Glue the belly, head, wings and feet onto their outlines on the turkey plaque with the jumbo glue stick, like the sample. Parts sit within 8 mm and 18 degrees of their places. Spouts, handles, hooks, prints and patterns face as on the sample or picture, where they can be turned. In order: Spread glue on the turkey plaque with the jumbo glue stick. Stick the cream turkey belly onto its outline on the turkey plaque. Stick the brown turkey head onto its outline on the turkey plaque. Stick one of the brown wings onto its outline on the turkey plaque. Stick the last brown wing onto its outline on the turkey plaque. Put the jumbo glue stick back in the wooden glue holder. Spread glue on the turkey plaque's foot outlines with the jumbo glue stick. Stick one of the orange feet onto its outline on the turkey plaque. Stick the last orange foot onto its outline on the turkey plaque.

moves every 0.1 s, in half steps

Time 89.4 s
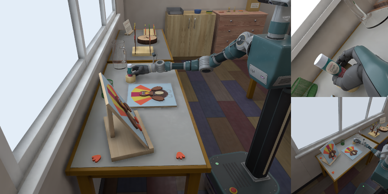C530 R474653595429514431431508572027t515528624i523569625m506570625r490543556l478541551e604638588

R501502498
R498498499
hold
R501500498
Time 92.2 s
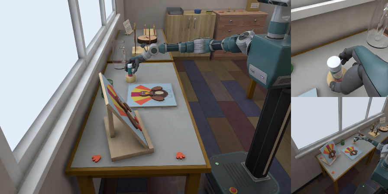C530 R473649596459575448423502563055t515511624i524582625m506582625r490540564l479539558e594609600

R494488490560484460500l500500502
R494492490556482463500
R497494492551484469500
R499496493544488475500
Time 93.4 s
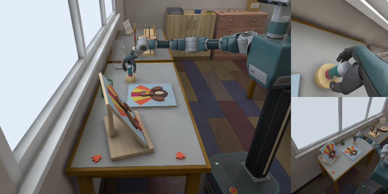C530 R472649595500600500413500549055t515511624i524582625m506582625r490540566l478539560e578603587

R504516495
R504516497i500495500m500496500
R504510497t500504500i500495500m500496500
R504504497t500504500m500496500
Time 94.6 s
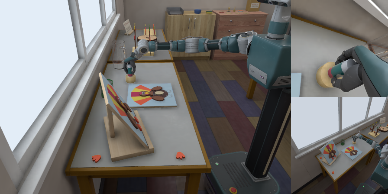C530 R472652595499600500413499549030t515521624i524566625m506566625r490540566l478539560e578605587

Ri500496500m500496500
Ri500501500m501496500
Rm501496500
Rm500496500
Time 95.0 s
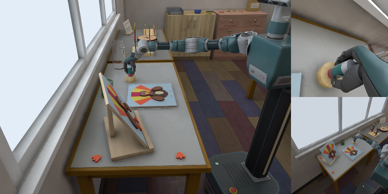C530 R472652595499600500413499549029t515520624i524565625m506562625r490540566l478539560e578605587

Rt500506500i499498500m500499500
Rt500513498i499494499m499497498r500501498l501500498
R503500499t500514498i499494499r500500497
Rt501513497i499494498m500494497r500500497l501500497
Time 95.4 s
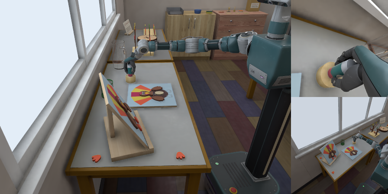C530 R472652595499600500413499549025t515523624i524564625m506562625r490540564l479539558e578605587

Rt501515497i499493498m500493497r500500497
Rt502517496i499491498m500492497r500500497l501500497
Rr500500497
Rr500500497l500500498
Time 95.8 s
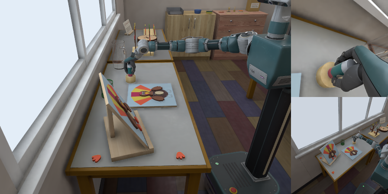C530 R472652595499600500413499549024t515523624i524564625m506561625r490540560l479539555e578605587

R504492497r500501497l500500498
R504476497
R503456499l500501498
R503438499
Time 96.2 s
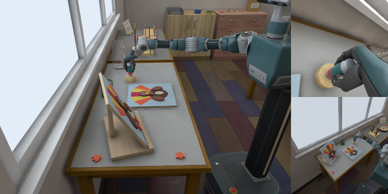C530 R472648595499600500413499549024t515523624i524564626m506562625r490540558l479540553e578603588

R512438490t502518495i498491497m499492496r500501499
R528450471t502521494i498490496m499491495l500501499
R554468444t502523493i498488496m499489495r499501499e533492536
R581480417t503524493r499501499l500501499e547498545
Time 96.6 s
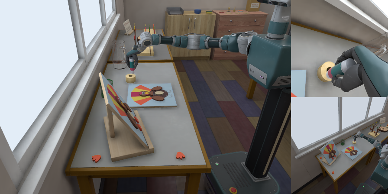C530 R479638588499600500413499549024t515524624i523564625m505561624r490541557l478541551e581601592

R601490398r500501499e551500545
R608496390r500502499e546498538
R608500390499498497500
R606504389499498497500
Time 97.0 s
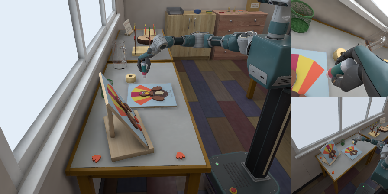C530 R500637567499600501413499549024t515524624i523564625m505561624r490543556l478542551e591600600

R606506389
R606508389
R606512389498498499500
R606518389
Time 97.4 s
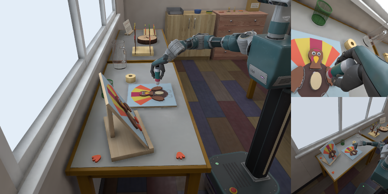C530 R518639548499600501412499548024t515524624i523564625m505561624r490543556l478542551e592602600

R592526405e479522479
R566534430t501523493
R538532459
R518518482
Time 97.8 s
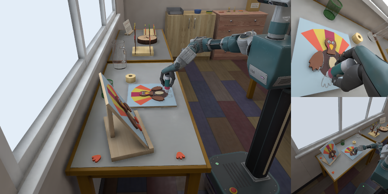C530 R532645533499600500412499548024t515524624i523564625m505561625r490543556l478542551e588607596

Rt501516496i499491497m501493497
hold
hold
hold
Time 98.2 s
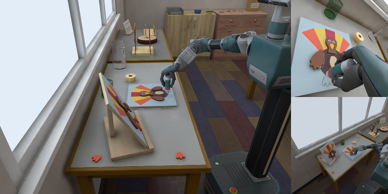C530 R532646533500600500412500548024t515523624i524564625m507562625r490543556l478542551e588607596

hold
hold
R501500498
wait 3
R506512501
R507526504
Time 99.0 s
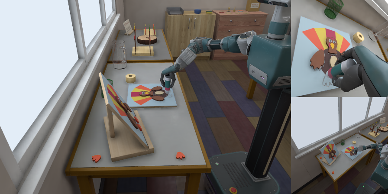C530 R532647533500600500412500548024t515523624i524564625m507562625r490543556l478542551e588608596

R507530504
R504520500
R503510499
hold
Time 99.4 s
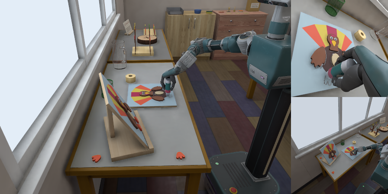C530 R533651533500600500412500548024t514523624i524564625m507562625r490543556l478542551e590609597

Rt503518495m499492497
Rt503517496m499493497
Rt503519495i498490497m499492497
R507500504t503523493i498488496m500490496
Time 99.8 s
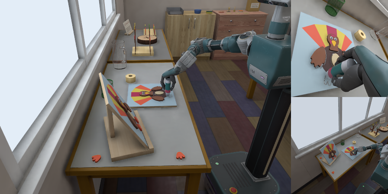C530 R533651533500600500412500548024t515524624i523564625m506561625r490543556l478542551e590609597

R514504513t503524493i498487496
R520504519m500490496
R525504517t502521494i498488496m499491496
R525504508t502523493i498487496m499489496
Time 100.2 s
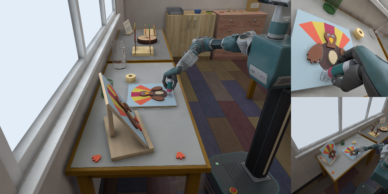C530 R536651537499600500412499548024t516524624i523564625m506561625r490543556l478542551e593607600

R521504497
R515504483
R509504469
R502504465
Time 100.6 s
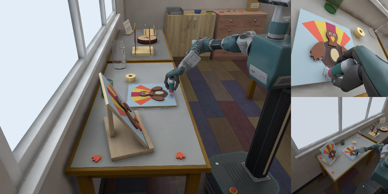C530 R538651533499600500412499548024t516524624i523564625m506561625r490543556l478542551e592609599

R492504471
R487504485
R482504496
R481504506
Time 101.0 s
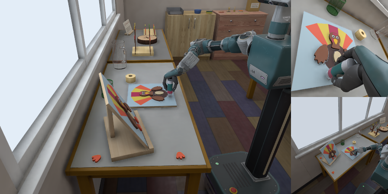C530 R536651531499600500412499548024t515524624i523564625m506561625r490543556l478542551e589610596

R484504510
R496504512
R516504512
R525492508
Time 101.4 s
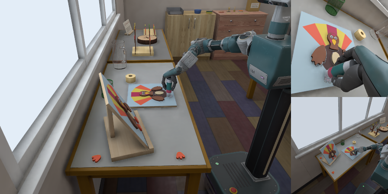C530 R535651534499600500412499548024t515524624i523564625m506561625r490543556l478542551e590609597

R518474504
R497466528t501520495i499489497m500491496
R478476581t500516496i499491497m500493497e553446551
R476502595t500517496
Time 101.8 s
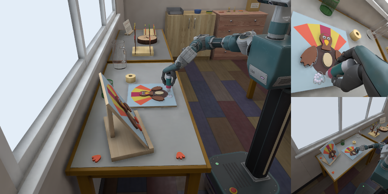C530 R534647544500600500412499548024t515523624i524564625m506561625r490543556l478542551e595604602

R488528561t501520495i498489497m500492496
R502534519t502523493i498488496m500490495
R513520511t502520495i498490497m500491496
R521504517t502518496i498491497m499493497
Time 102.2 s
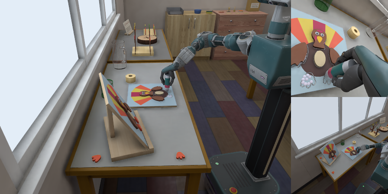C530 R534651550499600500412499548024t515523624i524563625m507561625r490543556l478542551e602601607

R525504517t502520495i498490497m499492497
R525504508t502523494i498489496m499490496
R522504495t503524493i499488496m500490495
R515504483
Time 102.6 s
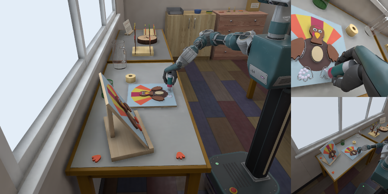C530 R538651551499600500412499548024t515523624i524563625m506561625r490543556l478542551e605599609

R508504470
R502504465
R494504471
R486504482
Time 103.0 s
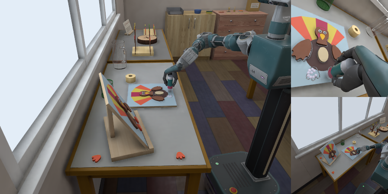C530 R537651546499600500412499548024t515524624i524563625m506561624r490543556l478542551e601602606

R482504496
R482504505
R486504511
R496504512
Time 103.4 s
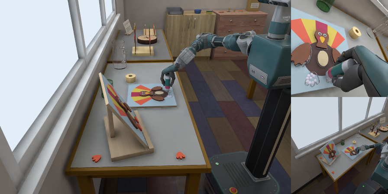C530 R534651547499600500412500548024t515524624i524563625m506561624r490543556l478542551e600603605

R514504512
R523492507
R519474503
R507466499t502521494i498489496m500492497
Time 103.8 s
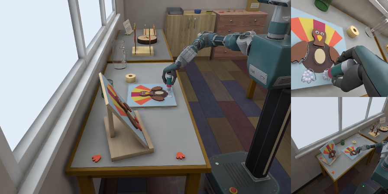C530 R536650549499600500412499548024t515524624i524563625m506561624r490543556l478542551e603600607

R504476497t502516496i498491497m500494498
hold
hold
hold
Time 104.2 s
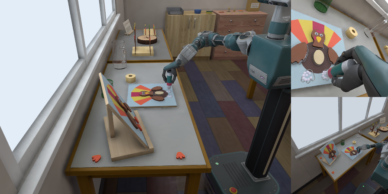C530 R536647548499600500412499548024t515523624i524564625m507561625r490543556l478542551e602600607

R490478506
R473458518
R439452543t502518496m499493497
R411464563
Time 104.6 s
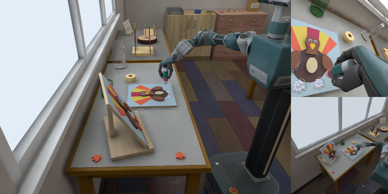C530 R531641552500600500412500548024t515523624i524564625m506561625r490543556l478542551e602598608

R392474579t502520495i498489497m499491497
R390482579t503523493i498488496m500490496
R390488579502502501500t503524493i498487496e469500482
R390494579e462502477
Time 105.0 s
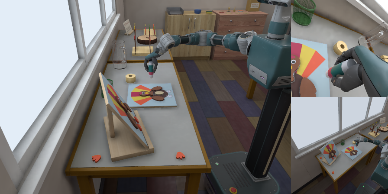C530 R506637571500600500413500549024t516524624i524564625m506561625r490543556l478542551e598598605

R389496581e453510468
R389502581e444512459
R389506581e436512449
R393508577
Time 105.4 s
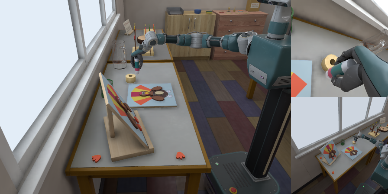C530 R486637585501600500413501549024t516524624i524564625m506561625r490543556l478542551e587600597

R415518559
R442522541503502504500
R472518520
hold
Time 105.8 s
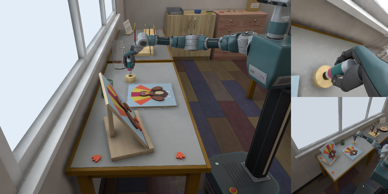C530 R472641595500600500413500549024t516524624i524564625m506561625r490543556l478542551e578600588

Rt502520494i498489496m499492496
Rt501516496i498491497m500494497
hold
R503502499
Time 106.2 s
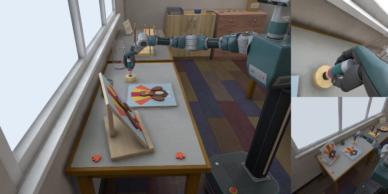C530 R472641595499600501413499549024t515523624i524564625m506561625r490543556l478542551e578601588

R506510501
R506516501
R505518498
R504516497
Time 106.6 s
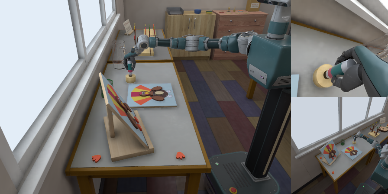C530 R473645595499600501413499549024t515523624i524564625m507561625r490543556l478542551e578602588

R504514497
R503512499
R504512497
R504508497
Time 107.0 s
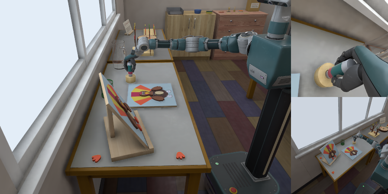C530 R473648595499600501413499549024t515523624i524564625m507561625r490543556l478542551e578603588

hold
R503498499
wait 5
R505496498
hold
hold
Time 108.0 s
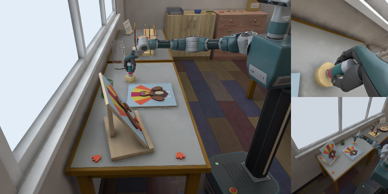C530 R473648595499600501413499549024t515523624i524564625m507561625r490543556l478542551e579603588

hold
R503508499
R504516497
R504516497
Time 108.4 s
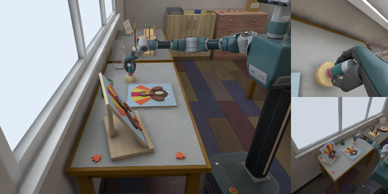C530 R473649595499600501413499550024t515523624i524564625m507561625r490543556l478542551e579604588

R502510496
R503504499500500500500
R503500499
hold
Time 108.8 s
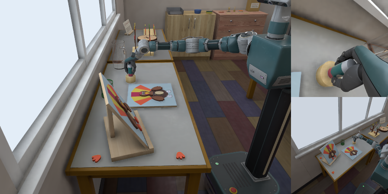C530 R473652595499600500413499549024t515523624i524564625m507561625r490543556l478542551e579605588

hold
hold
R504498497t500508499i499495499m500497499
Rt500499500i500499500m500499500
Ri500501500m500501500
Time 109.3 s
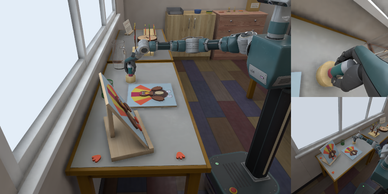C530 R473652595499600500413499550026t515522624i524564625m507562625r490543556l478542551e579605588

R503494499t500499500i500502500m500502500
R503482499t500499500i500502500m500503500
R503466499t500498500i500503500m500503500
R503438499t500493500i500509500m500512500r500498504l500499503
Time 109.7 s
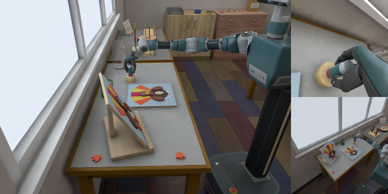C530 R473649595499600500413499550031t515520624i524567625m507565625r490543556l478542551e579604588

R504418497t500490500i500513500m500515500
R502412496t500494500r500498507l501498506
R502428496t500498500m500506500r500500504l501499504e488468496
R501456498t500501500r500500504l500500503
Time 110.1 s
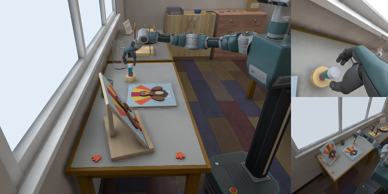C530 R473633595499600500413499549052t515512624i524580625m507579625r490541562l479539556e578598589

Rl500500502
Rr500500502
hold
Rr500499501l501500501
Rt500499500i500502500
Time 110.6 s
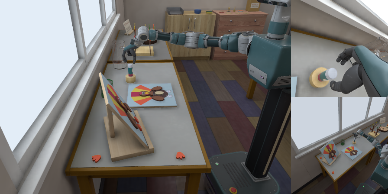C530 R473631595499600500413499549052t515513624i524580625m507580625r490541565l479539559e577597589

Rt500494501i498508501m499490497
Rt500485501i495516501m498471479
Rt500479499i494518499m499466460r500500501
Rt500482497i494516497m501479461
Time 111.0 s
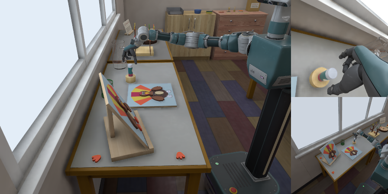C530 R473632595499600500413499549060t515499625i519596626m505551602r490540566l479539559e577597589

Rt500489498m501492476
Rm501499489
Rm500499494
Rm500500496
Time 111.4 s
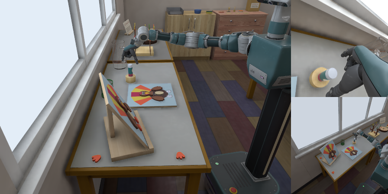C530 R473632595499600500413499549071t515488623i516605624m506544576r490540566l479539559e577597589

hold
hold
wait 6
R511484478500498500500t500505501i499496501
R519474452500496500500t500511502i499487502
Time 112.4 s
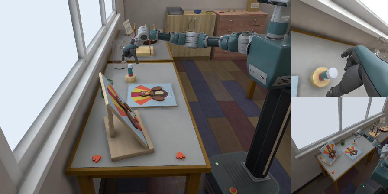C530 R474630593500600500413499549067t515491624i515603624m506544574r490540566l479539559e578597589

R533476411500492500500t500514501i500483497
R542488383500488500500t500513496i500487494
R548500366500486500500t500510492i500489487
R548506361500486500500t500510485i501489486e501510498
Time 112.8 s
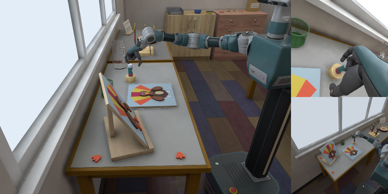C530 R482628570499600501409499542040t515508619i515582615m506544574r490540566l479539559e580599591

R548510361498486499500t501509486i500496492
R548510361498484499500t500505491i500497495
R550512362499484497500t500502499i500501500
R549514364501486498500t500506500i501495498m500500498r500500498l500500499
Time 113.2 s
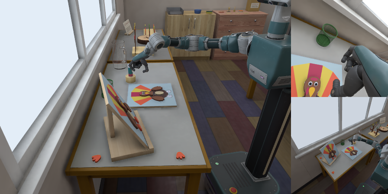C530 R491631542499600501405499532031t516515609i516578609m506544574r490540566l479539559e578601588

R547514363500486500500t500502500i500499500m500500499r500500499l500500501e471516459
R547516363498486499500t501506498i501495498m500500498r500500498l500500499e469516454
R549516364498486499500t500499498i500501500m500500501r500500501l500500501e467516446
R549516364500486500500
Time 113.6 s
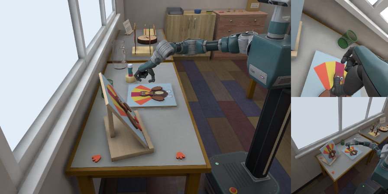C530 R499634518499600500403499524024t516520607i517574607m506544573r490540565l479539559e571605578

R548518366500486500500
R547518365500486500500
R548520366500486500500e467518417
R548520366500486500500e470514412
